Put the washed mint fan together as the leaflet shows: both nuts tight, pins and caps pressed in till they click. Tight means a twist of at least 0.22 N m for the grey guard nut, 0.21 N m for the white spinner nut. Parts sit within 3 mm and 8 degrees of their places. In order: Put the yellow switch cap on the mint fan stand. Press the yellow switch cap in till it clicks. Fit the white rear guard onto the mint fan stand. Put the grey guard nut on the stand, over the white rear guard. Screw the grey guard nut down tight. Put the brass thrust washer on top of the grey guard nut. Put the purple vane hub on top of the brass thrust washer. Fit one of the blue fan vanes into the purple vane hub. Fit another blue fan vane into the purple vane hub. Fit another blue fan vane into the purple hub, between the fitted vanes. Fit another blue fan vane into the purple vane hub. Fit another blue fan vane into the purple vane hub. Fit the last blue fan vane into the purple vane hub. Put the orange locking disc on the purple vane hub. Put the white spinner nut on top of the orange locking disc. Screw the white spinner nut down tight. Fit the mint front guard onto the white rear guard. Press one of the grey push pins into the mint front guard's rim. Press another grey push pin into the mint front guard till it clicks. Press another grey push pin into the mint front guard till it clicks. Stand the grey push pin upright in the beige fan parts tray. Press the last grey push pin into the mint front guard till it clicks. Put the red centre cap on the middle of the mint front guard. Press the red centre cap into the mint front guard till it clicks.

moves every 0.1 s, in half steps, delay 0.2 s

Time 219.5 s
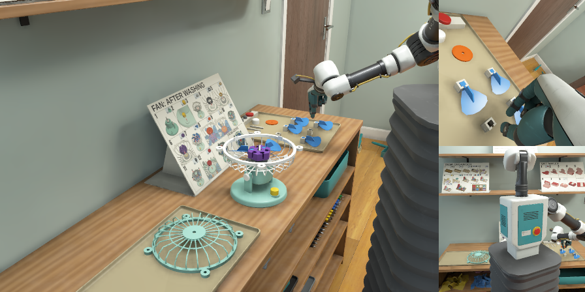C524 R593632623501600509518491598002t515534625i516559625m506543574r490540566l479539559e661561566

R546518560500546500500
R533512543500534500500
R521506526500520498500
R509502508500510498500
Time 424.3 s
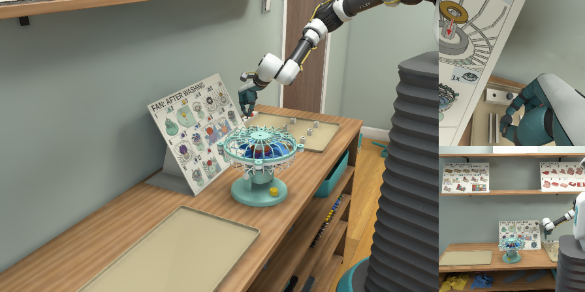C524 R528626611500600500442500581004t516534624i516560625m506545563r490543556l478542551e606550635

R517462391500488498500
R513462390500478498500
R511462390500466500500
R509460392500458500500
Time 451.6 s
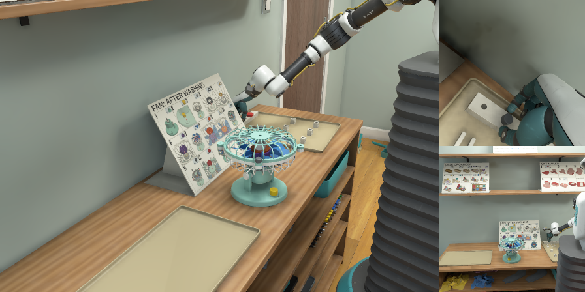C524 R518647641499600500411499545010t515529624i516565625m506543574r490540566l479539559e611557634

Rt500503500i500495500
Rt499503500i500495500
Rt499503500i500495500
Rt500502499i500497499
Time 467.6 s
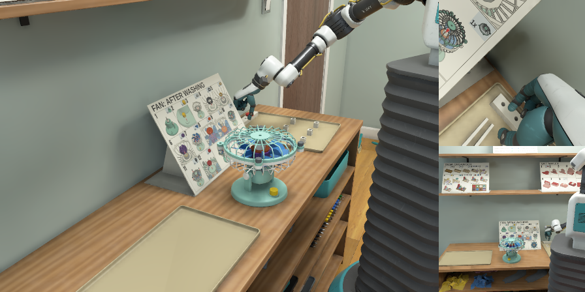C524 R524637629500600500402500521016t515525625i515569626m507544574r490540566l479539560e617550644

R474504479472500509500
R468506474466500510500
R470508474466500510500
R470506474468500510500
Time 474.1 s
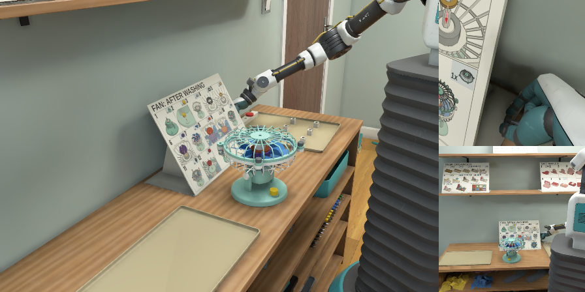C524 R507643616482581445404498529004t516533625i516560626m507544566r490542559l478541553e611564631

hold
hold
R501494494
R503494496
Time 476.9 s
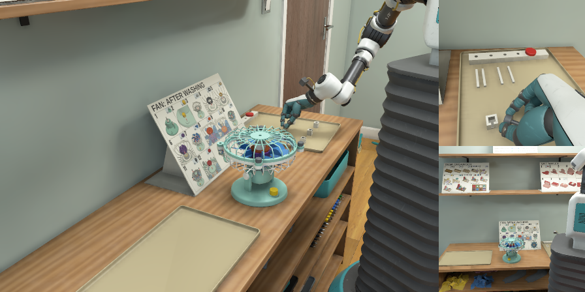C524 R566642616457588479456500590005t516532625i516559626m507545563r490543556l478541551e656561642

hold
R500498498
hold
hold
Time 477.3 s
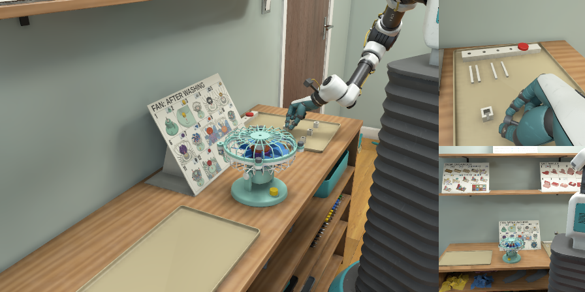C524 R568642615456587479457500590005t516532625i516559626m507544566r490542558l478540553e658562641

hold
R498500498
R496500497
hold
hold
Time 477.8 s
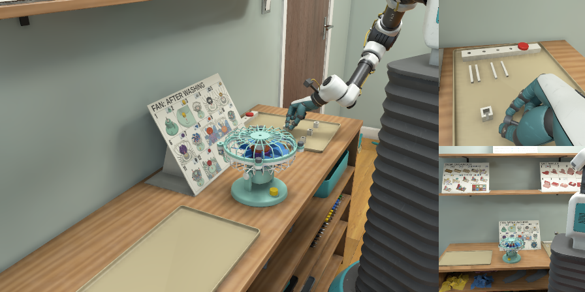C524 R567642615456587479457500590005t516532625i516559626m507545566r490542558l478540553e658562641

R500510498
R500524498
R500530500502500500500
R500526500
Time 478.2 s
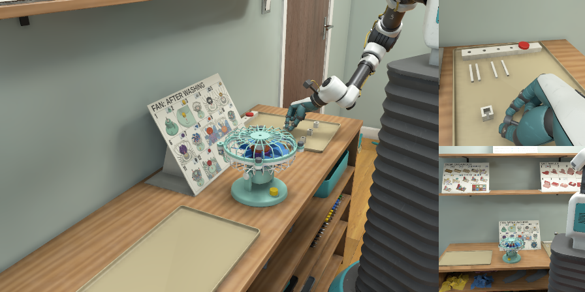C524 R568646615456587479457500590005t516532625i516559626m507545566r490542558l478540553e659565639

R500518498
R499512496
R500510498
R500508498
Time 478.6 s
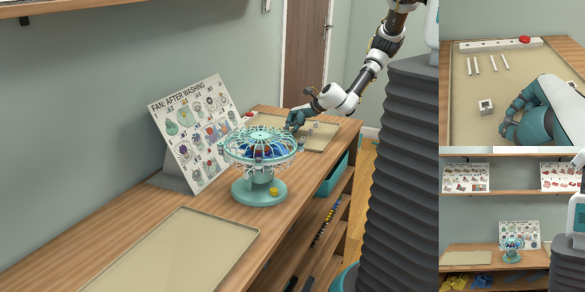C524 R568650615456587479457499590005t516532625i516559626m507545566r490542558l478540553e660569635

hold
Rt500507498m500500501r500500501
Rt500508498i501492497
Rt501510498i502490497m500500499r500500499l501501499
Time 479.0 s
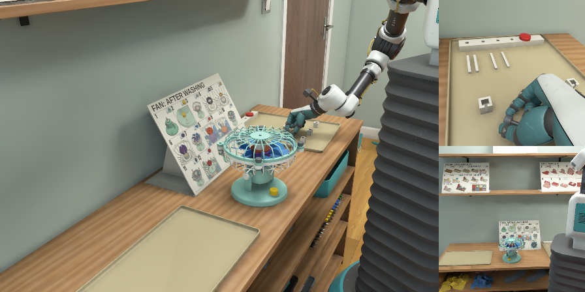C524 R568651616456587480457499590005t516532625i516559626m507544566r490542559l478540553e660569634

Rt500507498i501492498l500501499
Rt500502499i500498499m500500499r500500499l500500499
Rt500499500i500501500m500500501r500500501l500499501
Rt500497500i500503500
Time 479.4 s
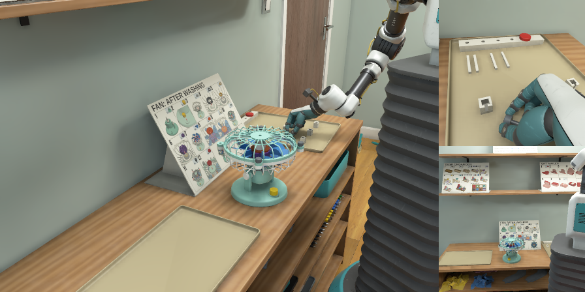C524 R568651616456587480457499590006t516532625i516559626m507545566r490542558l478541552e660569634

Rt500495500i499505500
Rt499491499i499510499m500500502r500499503l500499502
Rt498491500m499501503r500498503l500499504
R500498498t498493500m499501503r500498503
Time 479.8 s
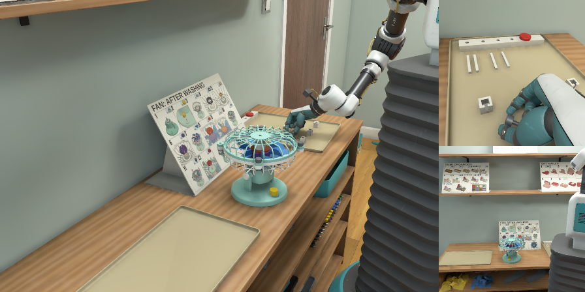C524 R568651616456587479457500590012t516527624i515565625m507545567r490542560l478540554e660569634

Ri500501500m500500502r500499503l501500504
Ri500498501m500500502l501500502
Ri500498500m500500502r500500502l501500502
Rt498498500i500498500m500500502r500500502
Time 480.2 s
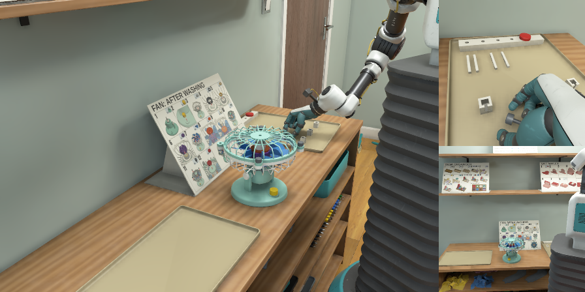C524 R568651616456587479457500590020t516522624i515570626m506545571r490540564l479539559e660569634

Rt499503499i500495499m500499503
Rt500512498i501488498m500499500r500501499l500500498
Rt501520495i503482494m500500497r500500497
Rt502519495i503484494m500500497r500500497l501500497
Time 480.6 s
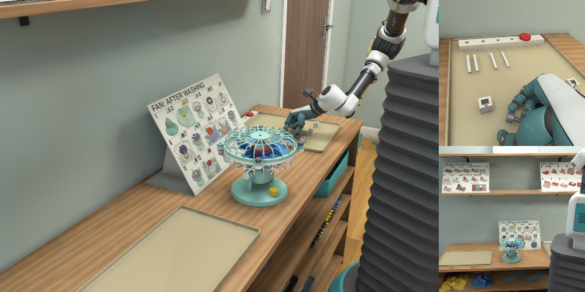C524 R568651616456587479457500590008t515529623i516561624m506544572r490540565l479539559e660569634

Rt500493502i499511502m500500502r500500502l500500502
Rt499491503i498513503m500500502r500500502l500500502
Rt499490503i498513503m500500502
Rt499494501i499503501m500500502r500500501
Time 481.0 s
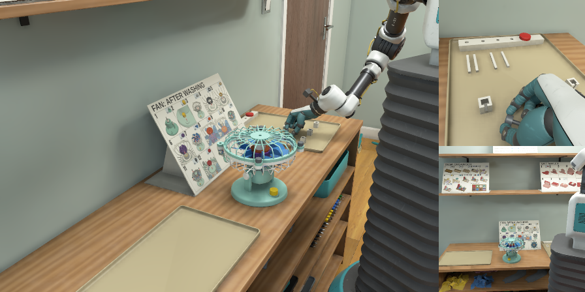C524 R568651616456587479457499590014t516527624i515569625m506544572r490540565l479539559e660569634

Rt499495500i500498499
Ri500497499
hold
Rt498497500i500499500
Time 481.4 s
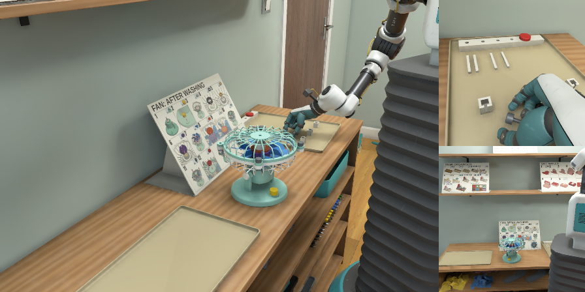C524 R568651616456587479457500590017t516525624i515569625m506544574r490540566l479539559e660569634

hold
Rt498498500
hold
hold
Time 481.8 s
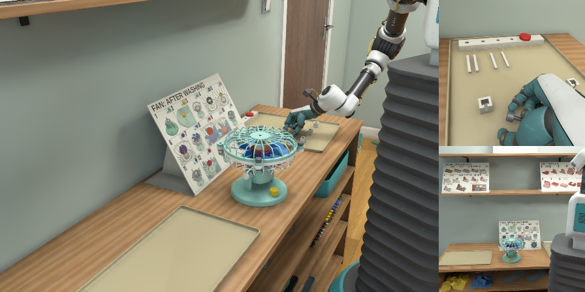C524 R568651616456587479457500590017t515524624i515568625m506544574r490540566l479539559e660569634

Rt498499501
R498498498500500498500
R496496499506500489500
R494496499513498476500
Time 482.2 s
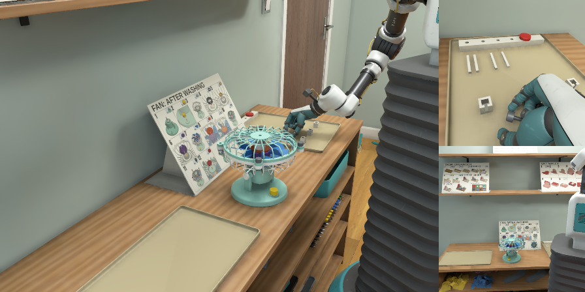C524 R568651616457588480457500590017t515525625i515568625m506544574r490540566l479539559e660569634

R493494497516498468500
R494494497517498467500t498500499
R494494497517500467500t498501499
R494494497519500465500t501501499
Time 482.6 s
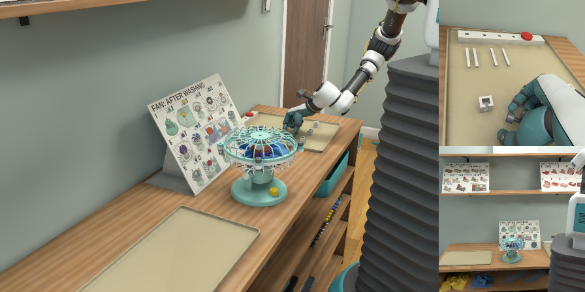C524 R567651616474596487456500590018t514524625i515568625m506544574r490540566l479539559e655571634

R493494497519500465500
R493494497517500467500t501501500
R493496497517500467500
R494498497519500467500
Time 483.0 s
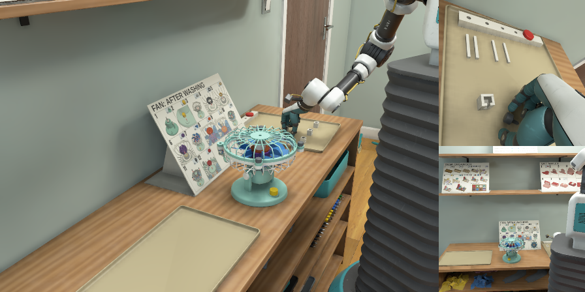C524 R567650616499600499456500590017t515525624i515568625m506544574r490540566l479539559e647576629

R493498495519500467500
R493500495519500467500
R493500495517500467500
R493500495517500467500
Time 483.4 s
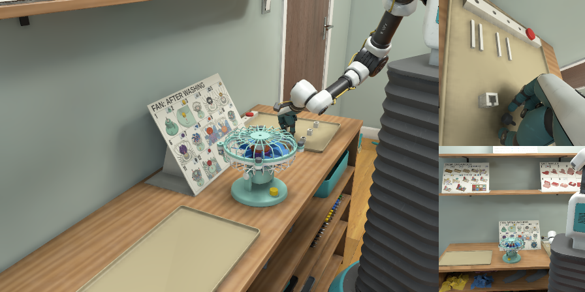C524 R567650616526596513456500590016t515525624i515568625m506544574r490540566l479539559e639584619

R493502495519500467500
R495504495519500465500
R495504495517500467500
R495504495516500468500
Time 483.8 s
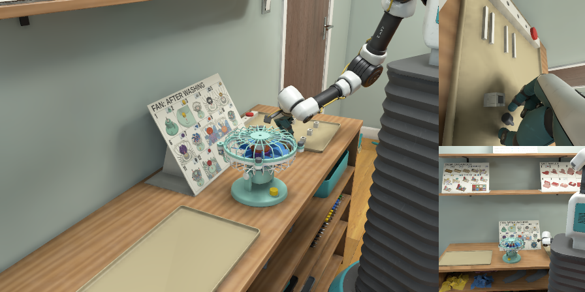C524 R566651616548584524456500590016t515525624i515568625m506544574r490540566l479539559e630589606

R496500497513500476500
hold
hold
R502498498
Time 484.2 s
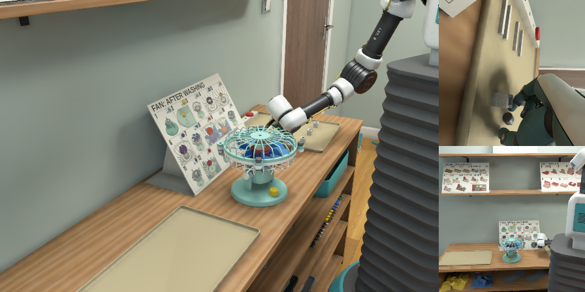C524 R566651616560575529456500590016t515525624i515568625m506544574r490540566l479539559e623591598

hold
hold
Rt500504500i500496500
hold
Rt500504500i500496500
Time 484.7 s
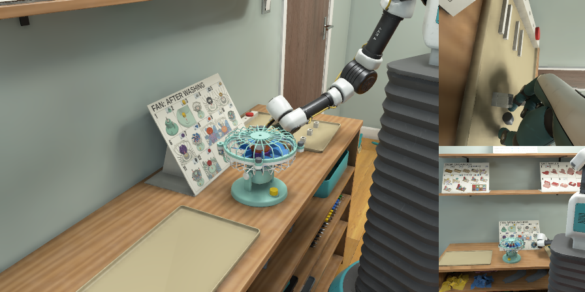C524 R566651616559575529456500590015t515526624i515568625m506544574r490540566l479539559e623591598

Rt500504500i500495500
hold
Rt500503500i500495500
Rt500504500i501495500
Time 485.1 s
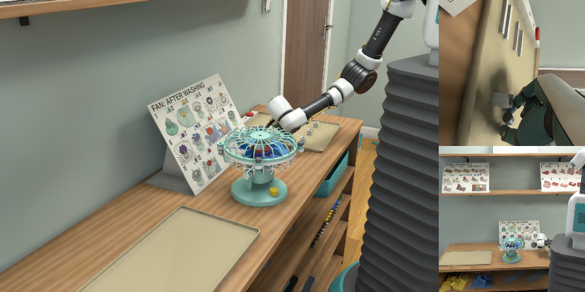C524 R566651616559575529456500590007t515531624i515563625m506544574r490540566l479539559e623591598

Rt500501500i500498500
Rt501504499i501494498m500499499r500501499
Rt501509497i502490496m500500497r500500497l500500497
Rt501509497i502492497l501500497
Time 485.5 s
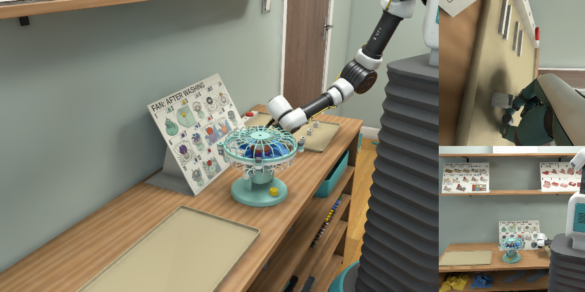C524 R566651616559575529456500590005t515532625i515560626m507544574r490540566l479539559e623591598

Rt500505499i500497499m500500497r500500497
Rt500504499m500500497r500500497l500500498
Rm500500497
Rm500500497r499501498l500501498
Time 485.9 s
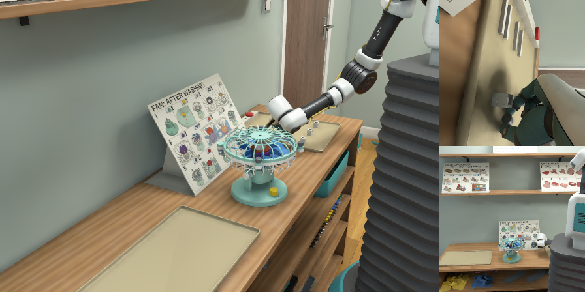C524 R566651616559575529456500590005t515532624i516560625m507544570r491540562l479539556e623591598

hold
R500496498
R500492498
R500486498
R500480500
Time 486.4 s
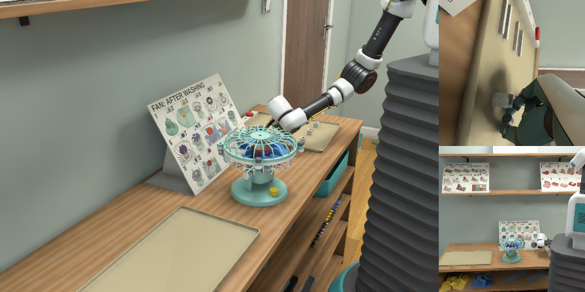C524 R566651616559575529456500590005t515532624i516560625m507544567r490541560l479540554e623591598

R502474500
R500468498
R500470498
R500482498
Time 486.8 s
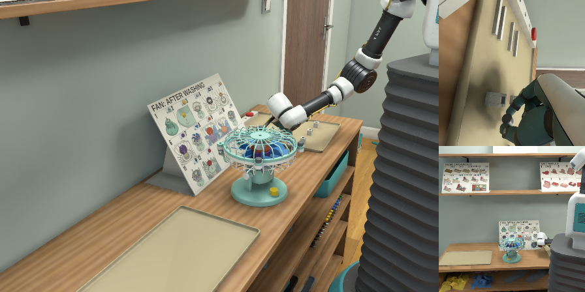C524 R566646616559575529456500590005t515532624i516560625m507544567r490541560l479540554e624590600

R502492498
hold
hold
hold
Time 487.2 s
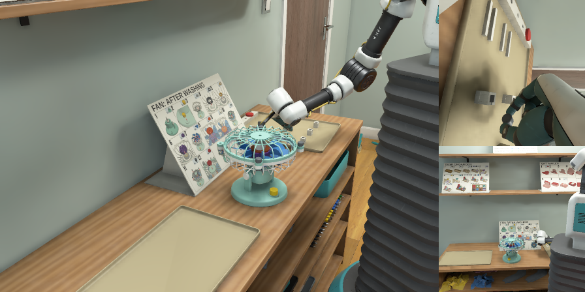C524 R566644616559575529456500590005t515532624i516560625m507544567r490541560l479540554e624590601

hold
R500496500
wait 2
R500492498495502513500
R498486498488502528500
R498482500483502535500
R498484500483504535500
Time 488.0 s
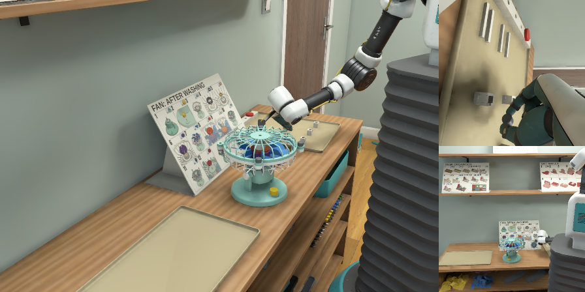C524 R565643616549584524457499590005t515532624i516560625m507544567r490541560l479540554e627589606

R498486498483504535500
R496488497483504535500
R496490497483502535500
R496490497483502533500
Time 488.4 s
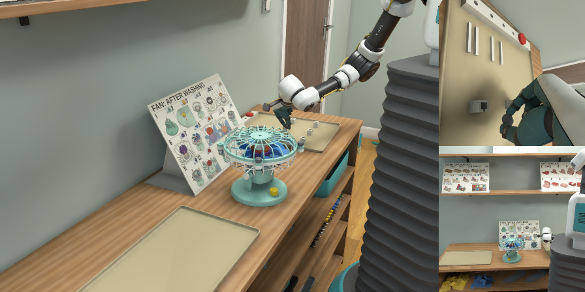C524 R564641616526596512459499591005t515532624i516560625m507544567r490541560l479540554e633583619

R496490497483504533500
R496492497485504536500
R496494497485504536500
R496494497485502536500
